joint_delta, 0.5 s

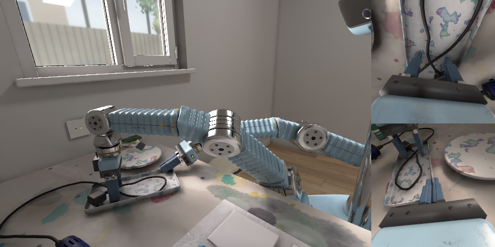R joints -81 78 5 36 33 31 133, 81 612 22, -27 85 -45, 95 30 0, 6. L joints -34 -28 -99 59 -35 91 26, -28 747 16, -1 4 -100, -96 -28 0, 56. Torso joints 255. Camera -481 493 348, 96 5 -28, 3 -100 -7

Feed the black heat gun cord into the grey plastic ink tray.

R500503498497499502501501 L503499501506501494502484
